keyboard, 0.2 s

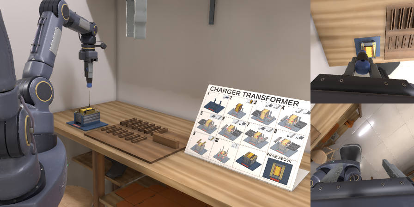R -40 12 615, 0 100 0, 20 0 -98, 110. L -328 247 1514, -2 100 -1, 61 0 -79, 31. Base. Camera 493, 1 25 97, 100 -3 0

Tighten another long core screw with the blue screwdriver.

L> f1 s1 q24 x9
